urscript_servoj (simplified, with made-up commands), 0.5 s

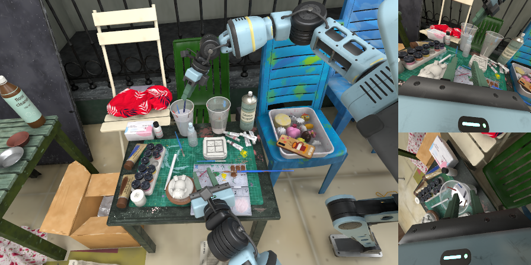R joints -6 117 39 75 -62 49 27, 703 -533 167, 49 12 -86, -39 -85 -34, 26. L joints 94 1 -51 79 -104 36 -37, 653 -190 133, 26 -95 -19, -97 -26 0, 34. Torso joints 34. Camera 626 159 705, 4 -67 -74, -100 2 -8
right: servoj([-0.0981, 2.0346, 0.6734, 1.3056, -1.0776, 0.8466, 0.4711])
right: rq_move(195)
left: servoj([1.6381, 0.0249, -0.8988, 1.3803, -1.8208, 0.6236, -0.6507])
left: rq_move(177)
set_torso([0.034])

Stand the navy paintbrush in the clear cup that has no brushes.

left: servoj([1.6209, 0.0150, -0.8738, 1.2720, -1.9644, 0.5043, -0.5682])
left: rq_move(1)
